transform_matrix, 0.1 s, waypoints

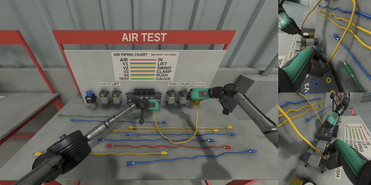R 632 -350 1011, 73 -2 -68, 1 100 -1, 1, tips 12 35 123, 16 58 125, 7 45 63, -10 42 56, -22 42 51. L 634 -101 913, 67 -1 -75, 0 100 -1, 3, tips 16 -33 124, 16 -58 125, 7 -45 62, -10 -43 56, -22 -42 51. Base. Head 0 30. Camera 116 0 1395, 84 0 -54, 0 -100 0
right matrix: -0.681 0.009 0.732 0.632 -0.004 1.000 -0.016 -0.350 -0.732 -0.014 -0.681 1.011; gripper: 0.001; thumb: 0.012 0.035 0.123; index: 0.016 0.058 0.125; middle: 0.007 0.045 0.063; ring: -0.010 0.042 0.056; little: -0.022 0.042 0.051
left matrix: -0.746 0.003 0.666 0.634 -0.001 1.000 -0.006 -0.101 -0.666 -0.005 -0.746 0.913; gripper: 0.003; thumb: 0.016 -0.033 0.124; index: 0.016 -0.058 0.125; middle: 0.007 -0.045 0.062; ring: -0.010 -0.043 0.056; little: -0.022 -0.042 0.051
base: 0.000 0.000 0.000
head: -0.002 0.520

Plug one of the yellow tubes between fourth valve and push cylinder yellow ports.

right matrix: -0.681 0.010 0.733 0.642 -0.005 1.000 -0.017 -0.350 -0.733 -0.015 -0.680 1.005; gripper: 0.000; thumb: 0.016 0.052 0.118; index: 0.019 0.041 0.118; ring: -0.011 0.043 0.056; little: -0.021 0.041 0.051
left matrix: -0.748 0.003 0.663 0.644 -0.002 1.000 -0.007 -0.101 -0.663 -0.007 -0.748 0.907; gripper: 0.000; thumb: 0.016 -0.040 0.122; index: 0.016 -0.050 0.122; little: -0.021 -0.042 0.051
head: 0.001 0.518
